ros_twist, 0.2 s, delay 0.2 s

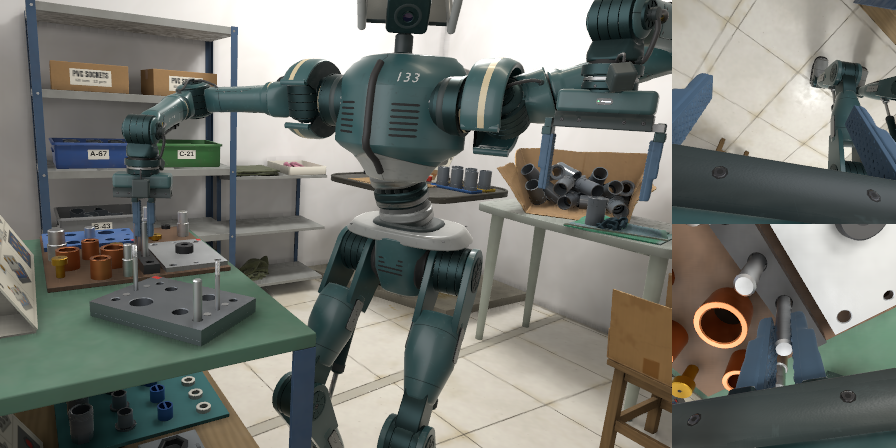R 384 -394 86, 1 0 -100, -72 69 -1, 13. L 293 425 279, 0 0 -100, 0 -100 0, 110. Base. Camera 1037 505 361, -82 -53 -22, -55 83 5

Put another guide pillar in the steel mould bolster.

right_twist: {linear: {x: 0.034, y: 0.195, z: 0.064}, angular: {x: 0.00, y: 0.00, z: 0.00}}
right_gripper: {position: 0.000}
left_twist: {linear: {x: 0.000, y: 0.000, z: 0.000}, angular: {x: 0.00, y: 0.00, z: 0.00}}
left_gripper: {position: 0.110}
cmd_vel: {linear: {x: 0.000, y: 0.000}, angular: {z: 0.00}}
